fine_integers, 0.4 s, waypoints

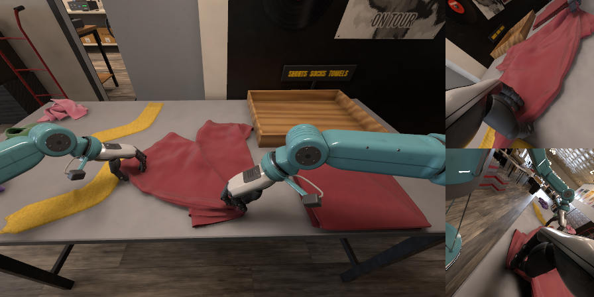R 414 -49 865, -1 0 -100, 1 100 0, 0, tips 4 48 120, 20 40 121, 4 66 124. L 549 289 836, 0 -1 -100, -71 71 -1, 38, tips 15 -20 125, 21 -73 126, 4 -72 125. Base. Head 0 43. Camera 189 0 1277, 73 0 -68, 0 -100 0
41408,-4861,86498,-231,-31308,-67,0,407,4849,11983,2008,3950,12139,435,6573,12429,54874,28905,83601,12044,-29009,165,3764,1549,-2012,12451,2106,-7329,12567,401,-7221,12535,0,0,0,2,7489

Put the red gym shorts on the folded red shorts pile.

41429,-4844,86494,-224,-31304,-55,42,1862,6947,10917,1824,2627,11338,463,5872,12159,54768,29053,83160,12027,-28966,-13,2234,1508,-2782,12460,2110,-6385,12575,402,-6396,12534,-7,20,1,2,7489
